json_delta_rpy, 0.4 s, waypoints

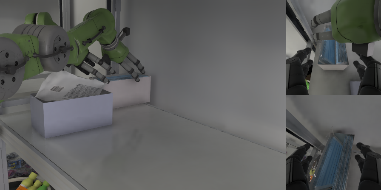R 785 235 130, 67 35 -66, 26 -94 -22, 122, tips 18 -69 146, 18 69 146, -18 69 146, -18 -69 146. L 677 243 126, 79 -3 -61, -6 -100 -3, 116, tips 18 66 146, 18 -66 146, -18 -66 146, -18 66 146. Camera 79 -654 335, 65 72 -26, 75 -66 4

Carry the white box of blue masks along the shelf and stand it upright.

{"right": {"position": {"x": 5.5, "y": 0.6, "z": -31.1}, "rotation": {"roll": -0.1, "pitch": 0.4, "yaw": 0.0}, "thumb": {"thumb_x": 0.0, "thumb_y": 0.7, "thumb_z": -0.1}, "index": {"index_x": 0.0, "index_y": -0.3, "index_z": -0.3}, "middle": {"middle_x": 0.0, "middle_y": -0.3, "middle_z": -0.3}, "ring": {"ring_x": 0.0, "ring_y": 0.3, "ring_z": -0.3}}, "left": {"position": {"x": 12.4, "y": -2.4, "z": -25.7}, "rotation": {"roll": -0.1, "pitch": 0.3, "yaw": -0.1}, "thumb": {"thumb_x": 0.0, "thumb_y": -0.1, "thumb_z": 0.0}, "index": {"index_x": 0.0, "index_y": -0.3, "index_z": -0.1}, "middle": {"middle_x": 0.0, "middle_y": -0.3, "middle_z": -0.1}, "ring": {"ring_x": 0.0, "ring_y": 0.3, "ring_z": -0.1}}}
